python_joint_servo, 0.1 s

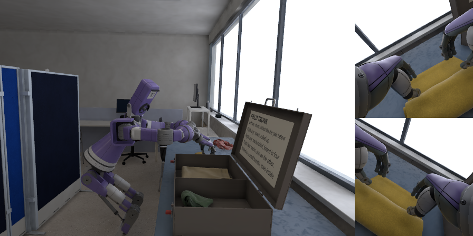R joints 128 38 -94 96 56 -56 67, 658 -76 76, 12 18 -98, 99 9 14, 32, tips 15 24 124, 21 71 125, 4 71 125, -13 71 122. L joints 113 33 -73 93 48 -67 59, 664 59 75, 13 -17 -98, -99 9 -14, 32, tips 15 -24 124, 21 -71 125, 4 -71 125, -13 -71 122. Torso joints 283. Base. Camera 387 -1721 543, 3 99 -12, 100 -2 3
right.servo_j([2.236, 0.664, -1.641, 1.671, 0.984, -0.971, 1.170])
right.gripper.move(0.032)
right.move_thumb(0.015, 0.024, 0.124)
right.move_index(0.021, 0.071, 0.125)
right.move_middle(0.004, 0.071, 0.125)
right.move_ring(-0.013, 0.071, 0.122)
left.servo_j([1.973, 0.581, -1.275, 1.628, 0.845, -1.164, 1.026])
left.gripper.move(0.032)
left.move_thumb(0.015, -0.024, 0.124)
left.move_index(0.021, -0.071, 0.125)
left.move_middle(0.004, -0.071, 0.125)
left.move_ring(-0.013, -0.071, 0.122)
torso.move(0.283)
base.move(0.000, 0.000, 0.000)

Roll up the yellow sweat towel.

right.servo_j([2.238, 0.695, -1.634, 1.743, 0.915, -0.982, 1.224])
right.gripper.move(0.034)
right.move_thumb(0.015, 0.022, 0.124)
right.move_ring(-0.012, 0.072, 0.122)
left.servo_j([1.981, 0.611, -1.286, 1.702, 0.797, -1.169, 1.076])
left.gripper.move(0.034)
left.move_thumb(0.015, -0.022, 0.124)
torso.move(0.285)
